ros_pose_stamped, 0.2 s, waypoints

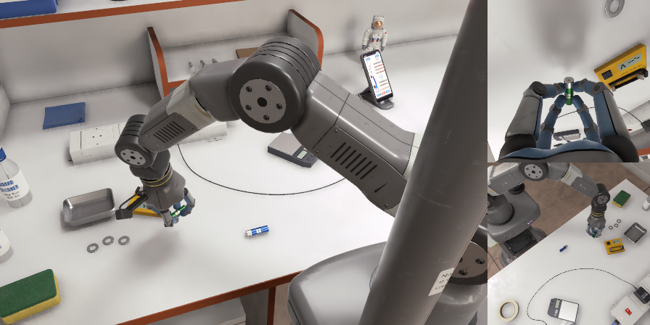R 377 310 63, 18 -16 -97, 93 -30 23, 17, tips 0 -15 122, 16 0 123, 0 16 123, -14 0 123. Camera -201 340 662, 73 -23 -64, -31 -95 -1
pose: {position: {x: 0.3766, y: 0.3096, z: 0.0635}, orientation: {x: 0.806, y: 0.579, z: 0.027, w: 0.120}}
gripper: {position: 0.0169}
thumb: {thumb_x: 0.0000, thumb_y: -0.0145, thumb_z: 0.1219}
index: {index_x: 0.0163, index_y: 0.0000, index_z: 0.1226}
middle: {middle_x: 0.0000, middle_y: 0.0157, middle_z: 0.1233}
ring: {ring_x: -0.0143, ring_y: 0.0000, ring_z: 0.1230}

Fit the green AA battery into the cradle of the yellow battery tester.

pose: {position: {x: 0.4016, y: 0.3174, z: 0.0709}, orientation: {x: 0.666, y: 0.735, z: 0.041, w: 0.117}}
gripper: {position: 0.0019}
thumb: {thumb_x: 0.0000, thumb_y: -0.0076, thumb_z: 0.1183}
index: {index_x: 0.0034, index_y: 0.0010, index_z: 0.1166}
middle: {middle_x: -0.0020, middle_y: -0.0012, middle_z: 0.1143}
ring: {ring_x: -0.0003, ring_y: 0.0010, ring_z: 0.1159}
